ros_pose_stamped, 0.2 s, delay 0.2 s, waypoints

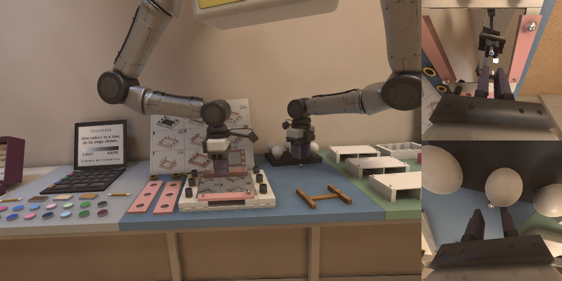R 329 -50 56, 0 0 -100, 77 -64 0, 33. L 21 151 91, 0 -1 -100, -98 -17 0, 14. Base. Camera -643 -123 361, 88 40 -24, 40 -92 -8
right_pose: {position: {x: 0.3285, y: -0.0505, z: 0.0557}, orientation: {x: -0.906, y: -0.424, z: -0.001, w: 0.001}}
right_gripper: {position: 0.0330}
left_pose: {position: {x: 0.0206, y: 0.1514, z: 0.0912}, orientation: {x: 0.766, y: -0.643, z: 0.003, w: 0.003}}
left_gripper: {position: 0.0135}
base: {forward: 0.0000, left: 0.0000, turn_left: 0.000}

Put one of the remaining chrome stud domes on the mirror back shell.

right_pose: {position: {x: 0.3278, y: -0.0499, z: 0.0565}, orientation: {x: -0.904, y: -0.427, z: 0.001, w: -0.002}}
left_pose: {position: {x: -0.0299, y: 0.1720, z: 0.0886}, orientation: {x: 0.764, y: -0.645, z: -0.001, w: -0.001}}
left_gripper: {position: 0.0000}
base: {forward: -0.0001, left: 0.0002, turn_left: -0.001}
